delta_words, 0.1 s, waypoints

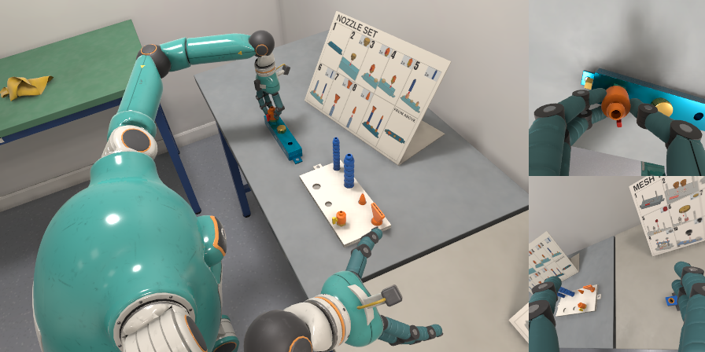R 112 557 299, 69 50 53, 34 42 -84, 126, tips 0 -75 146, 12 74 147, -12 74 147. L -91 818 1056, 0 100 0, 57 0 -82, 22, tips 0 20 145, 12 -19 146, -12 -17 146. Base. Camera 885, -10 72 69, 99 14 0

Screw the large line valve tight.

R right 0 tipaway 0 L right 1 up 1 away 1 cw 38 close 15t500478490i500518493m500517493 B500500500
